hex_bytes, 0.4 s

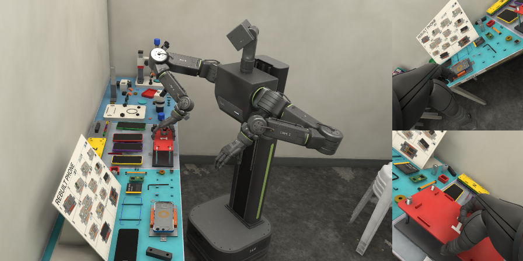R -86 917 1546, 0 98 -21, -98 -4 -20, 54, tips 11 -4 104, 17 29 61, 3 96 105, -11 94 100, -16 28 52. L 186 810 1199, 0 100 0, 94 0 33, 81, tips 13 10 103, 18 -89 104, 3 -90 105, -11 -90 102, -24 -88 86. Base. Camera 1016, 4 48 87, 100 -7 0

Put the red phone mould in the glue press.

7E680087A80E7E3802850800800800800800800800800800800800800800800800800800800800800800000800800800800800800800800800800800800800800800800800800
